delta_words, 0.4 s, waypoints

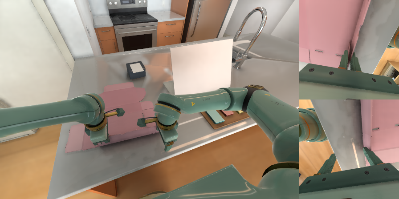R 56 470 215, 0 100 0, -30 0 95, 85. L -182 469 213, -1 100 1, 27 1 -96, 9. Base. Camera 521, 0 73 68, 100 0 0

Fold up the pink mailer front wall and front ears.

R left 56 up 1 away 28 tipaway 0 L right 0 tipaway 0 close 4 B500500500
